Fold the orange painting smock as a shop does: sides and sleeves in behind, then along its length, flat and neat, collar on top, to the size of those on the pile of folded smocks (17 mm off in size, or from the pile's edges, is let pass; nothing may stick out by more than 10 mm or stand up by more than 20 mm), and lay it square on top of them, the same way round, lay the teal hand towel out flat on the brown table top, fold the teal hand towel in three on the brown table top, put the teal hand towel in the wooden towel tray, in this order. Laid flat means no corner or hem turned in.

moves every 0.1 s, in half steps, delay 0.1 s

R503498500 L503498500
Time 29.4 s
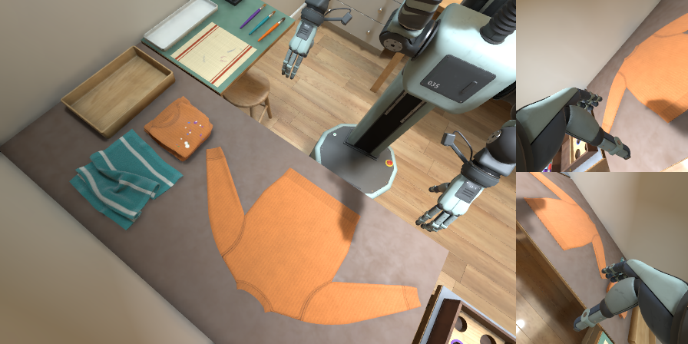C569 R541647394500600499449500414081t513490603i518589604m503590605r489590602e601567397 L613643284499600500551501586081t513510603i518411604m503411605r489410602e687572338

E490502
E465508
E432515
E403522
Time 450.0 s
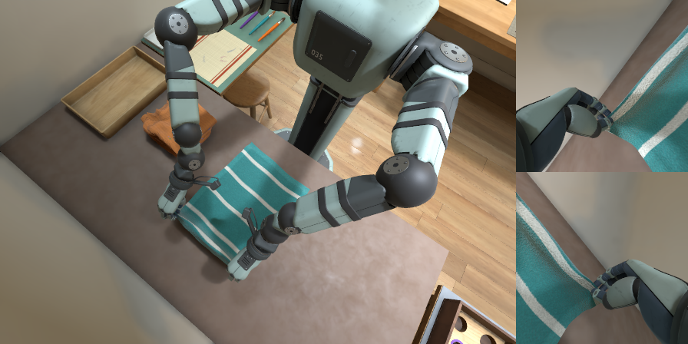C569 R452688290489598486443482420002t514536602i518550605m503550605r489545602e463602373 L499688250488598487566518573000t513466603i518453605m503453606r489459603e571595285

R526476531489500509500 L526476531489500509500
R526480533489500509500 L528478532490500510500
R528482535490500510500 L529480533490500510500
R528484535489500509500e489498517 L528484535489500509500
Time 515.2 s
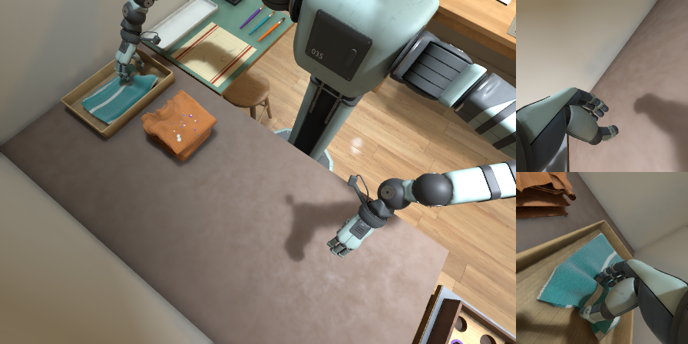C569 R395695426498600499440498420059t513505605i518575606m503577605r490574602e463606462 L566671268495600493564509577027t513480604i518441605m504440605r489440603e648595290

R506470506t500498500i500501500
R506472506t500501500i500499500m500499500
R506480506t500498500i500501500m500498500
R504486504
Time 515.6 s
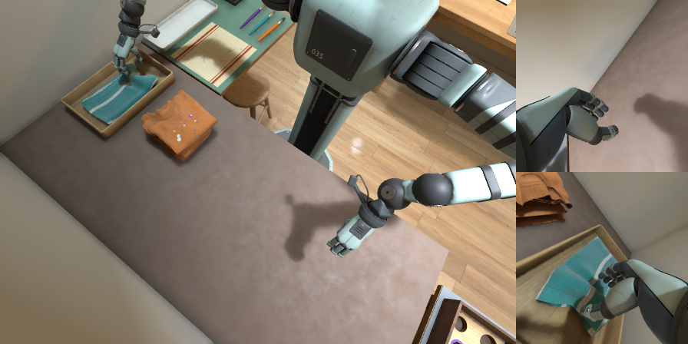C569 R396689427498600499440498420056t513506605i518573606m503576605r490575602e466604466 L566671268495600493564509577027t513480604i518441605m504440605r489440603e648595290

R503492503
hold
hold
R500500497497500500500
R498502496496500502500t500498500i500501500m500501500r500501500
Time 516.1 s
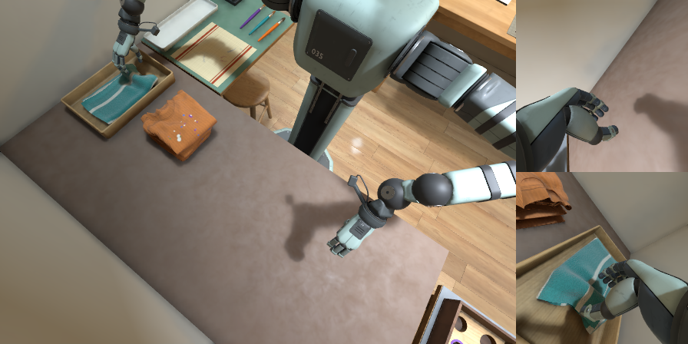C569 R397688428498600499440498420056t513505605i518573605m503574605r490575602e467604467 L566671268495600493564509577027t513480604i518441605m504440605r489440603e648595290

R494504494496500504500
R490508490494500506500t500498500i500502500m500502500r500502500
R490510487493500504500i500502500
R490512490493500504500t500498500i500503500m500502500r500502500
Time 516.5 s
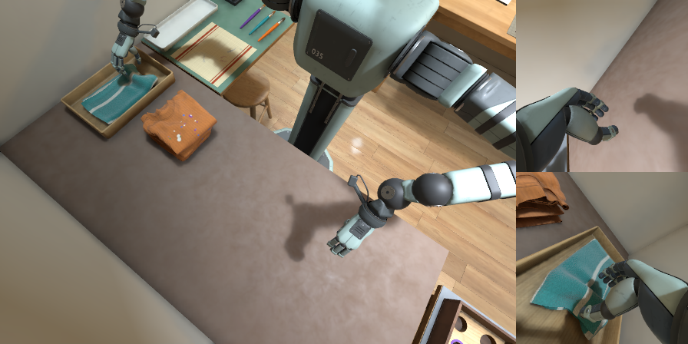C569 R394690425495600494440493420059t513504605i518575605m503575605r490576602e465605464 L566671268495600493564509577027t513480604i518441605m504440605r489440603e648595290

R490514490493500504500
R491516492t500498500m500502500
R496518493r500501500
R500520497499500501500
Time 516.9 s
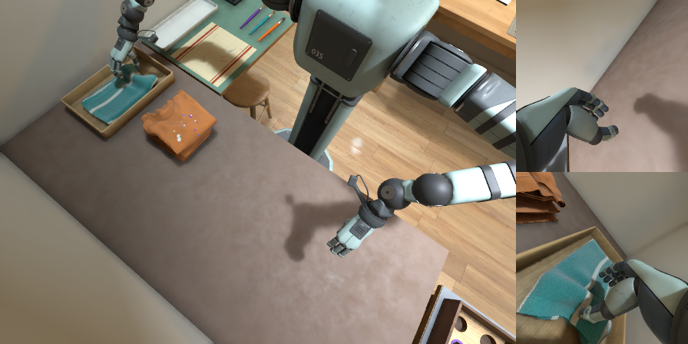C569 R392693423493599491440489421063t513502605i518577605m503577605r490577602e463606461 L566671268495600493564509577027t513480604i518441605m504440605r489440603e648595290

R501522499
R503522497
R501520499
R501518499
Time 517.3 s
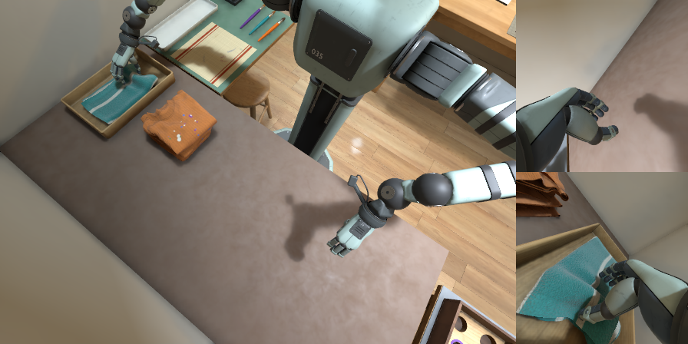C569 R392698423493599490440488421064t513501605i518577605m503578605r490578602e460608457 L566671268495600493564509577027t513480604i518441605m504440605r489440603e648595290

R503514500
R503508500
Rt500503500i500498500m500499500r500497500
Rt500508500i500495500m500497499r500495500
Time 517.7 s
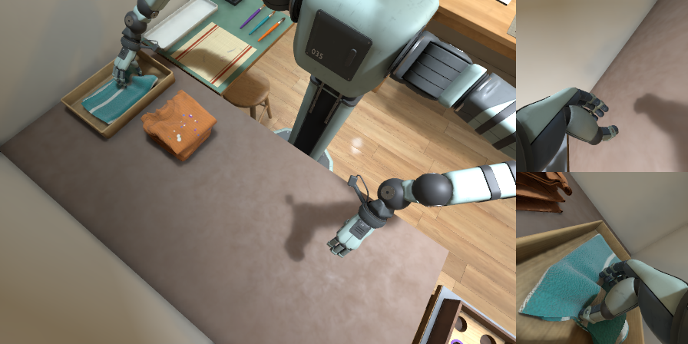C569 R391701422493599490440488421064t513501605i518577605m503578605r490578602e459609454 L566671268495600493564509577027t513480604i518441605m504440605r489440603e648595290

Rt501514500i500492500m500495499r500495500
Rt501511500m500496500r500495500
Rt500506500i500495500m500496501r500494500
R503500500i500496499m500495500r500492500
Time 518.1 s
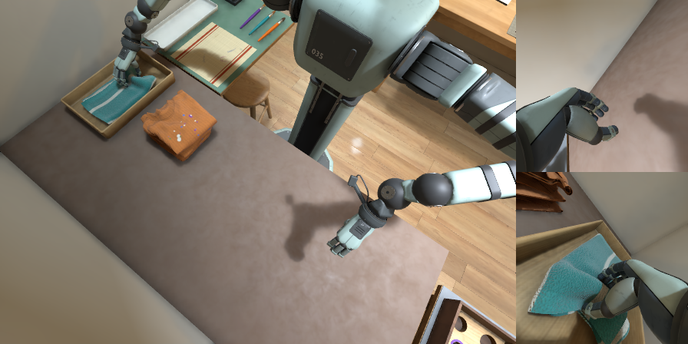C569 R391701423493599490440488421048t513512605i518570605m503574605r490573602e459609454 L566671268495600493564509577027t513480604i518441605m504440605r489440603e648595290

R503502500t500501499i500497500m500495500r500493500
R501504501m500496500r500494500
Ri500498500m500497500r500496500
Rm500497500r500497500
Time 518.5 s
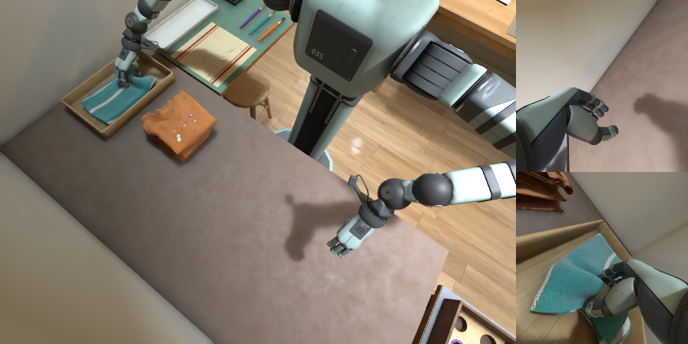C569 R391702423493599490440488421042t513513604i518567605m503569605r490564602e458610453 L566671268495600493564509577027t513480604i518441605m504440605r489440603e648595290

Rr500497500
hold
hold
R503502500m500499500
hold
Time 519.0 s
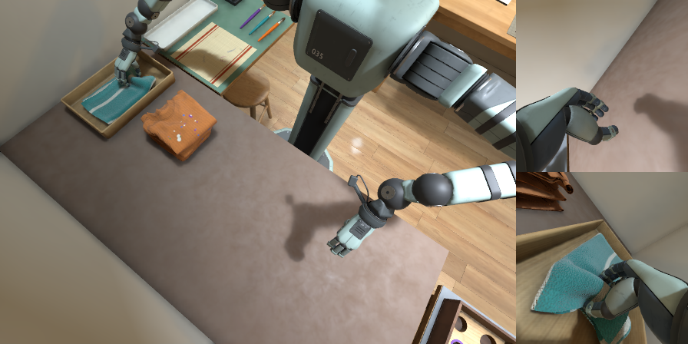C569 R391702423493599490440488421040t513513604i518565605m503566605r490560602e458610453 L566671268495600493564509577027t513480604i518441605m504440605r489440603e648595290

hold
Ri500499500m500499500r500499500
R503502503t499499500i500501500m500501500r500501500
R506502506r500504500
R507502507t499495500i500505500m500505500r500510500
R506502508t500497500i500502500m500501500r500507500
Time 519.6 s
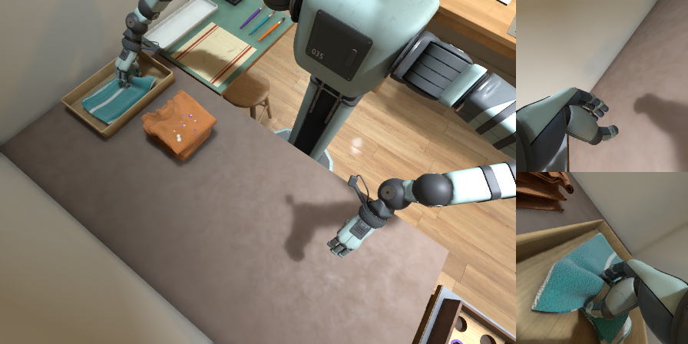C569 R392702423493599490440487421040t513514604i518566605m503566605r490561602e458610453 L566671267495600493564509577027t513480604i518441605m504440605r489440603e648595290

R507500510t500493501i500504500m500504500r500508500
R507500510t500496501i500501500m501500500r500502500
R509502508t500492501i500504500m500504500r500504500
R509502508t500495500i500501500m500501500r500501500
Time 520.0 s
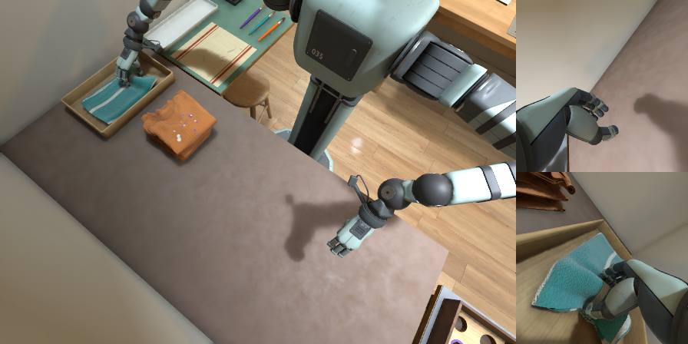C569 R392702424492599490440487421047t513510604i518570605m503570605r490570602e459610454 L566671268495600493564509577027t513480604i518441605m504440605r489440603e648595290

R507502510t500491500i500504500m500504500r500504500
R507502510t500493500i500501500m500501500r500501500
R507502510t500490499i500504500m500504500r500504500
R510502510i500502500m500501500r500502500
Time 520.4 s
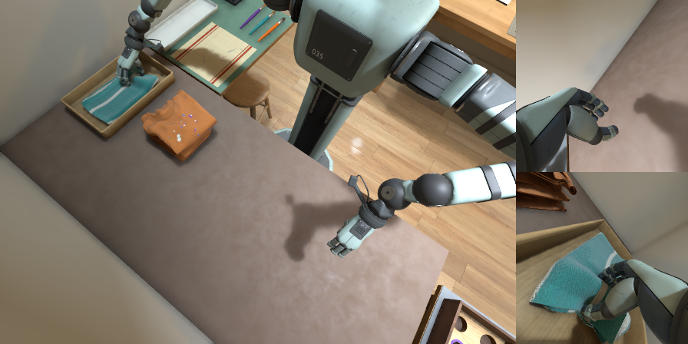C569 R393702425492599490440487421054t512506605i518573605m504573605r490573602e459609455 L566671267495600493564509577027t513480604i518441605m504440605r489440603e648595290

R510502510t501489499i500505500m500504500r500505500
R507502510t501492499i500502500m500502500r500502500
R507502510t501490499i500505500m500505500r500505500
R507502510t500494499i500502500m500502500r500502500
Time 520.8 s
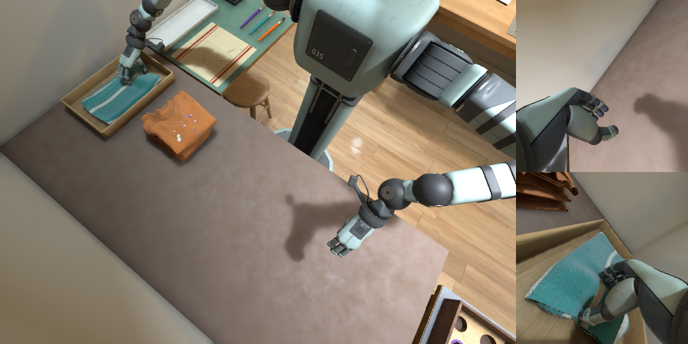C569 R394702426492599490440487421066t513499604i518577605m503577605r490577602e460609456 L566671268495600493564509577027t513480604i518441605m504440605r489440603e648595290

R509502508t500492499i500505500m500505500r500505500
R509502508t500495499i500502500m500502500r500502500
R510502510t500493499i500505500m500505500r500505500
R509504511m500504500
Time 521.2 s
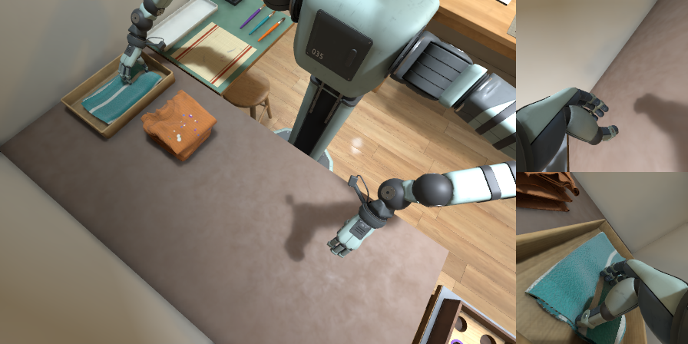C569 R395702428493599490440488421076t513493604i518581605m503581605r489581603e461609457 L566671267495600493564509577027t513480604i518441605m504440605r489440603e648595290

hold
Rt500497499
R504502504t500498499
Rt500499500
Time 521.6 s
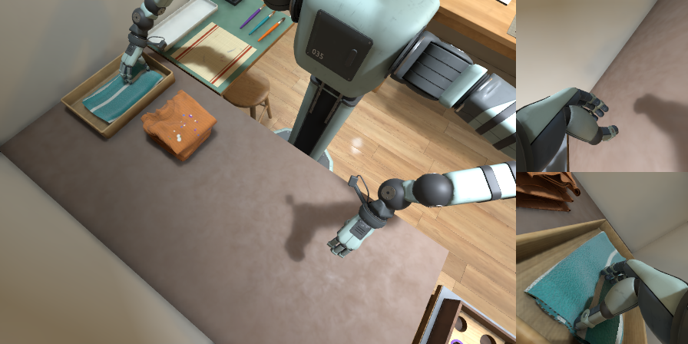C569 R396702428493599490440488421081t513490603i518584605m503584605r489584603e461609458 L566671267495600493564509577027t513480604i518441605m504440605r489440603e648595290

hold
Rt500501500
R503496503t500501500
R503490503t500501500
R501478501500500500500t500502501
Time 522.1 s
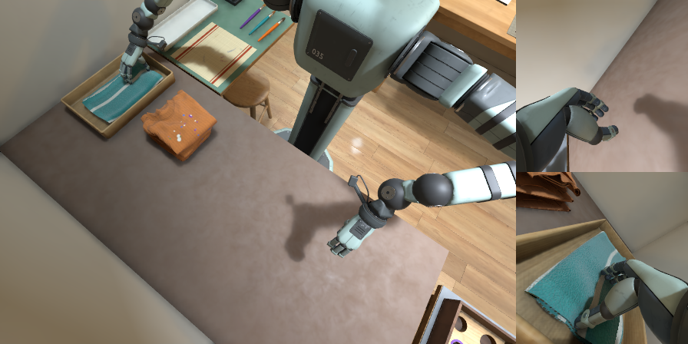C569 R396702429493599490440488421081t513491603i518584605m503585605r489584603e461608459 L566671267495600493564509577027t513480604i518441605m504440605r489440603e648595290

R501468501501500499500
R503460500t500502501
R503458500501500499500
R504458501
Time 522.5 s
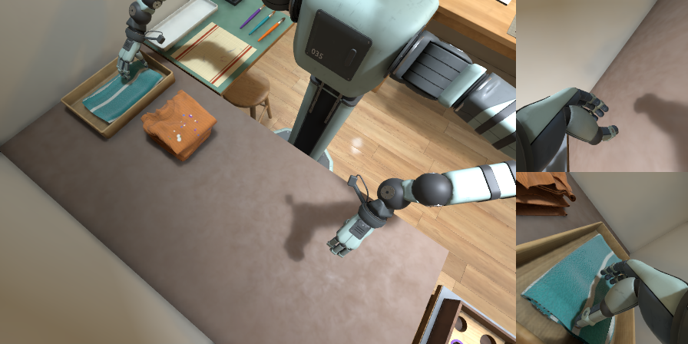C569 R396696429494599491440489421079t513493604i518584605m503585605r489584603e465606464 L566671268495600493564509577027t513480604i518441605m504440605r489440603e648595290

R506458503503500497500
R507460504504500498500
R509460505504500498500
R509460505503500497500
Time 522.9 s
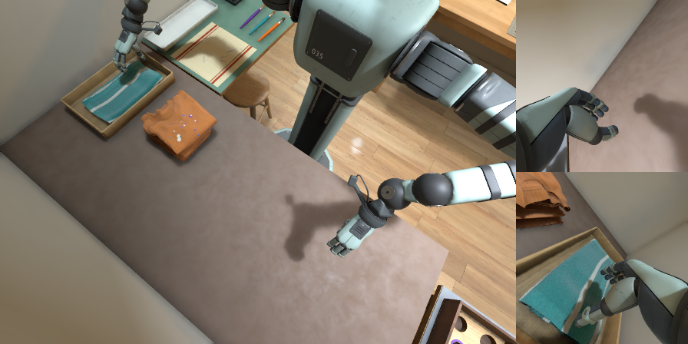C569 R397687429495600494440492420078t513494605i518584605m503585605r489584603e470603470 L566671268495600493564509577027t513480604i518441605m504440605r489440603e648595290

R511462505503500497500e510482513
R511466505e512484511
R511468505503500497500
R509474505
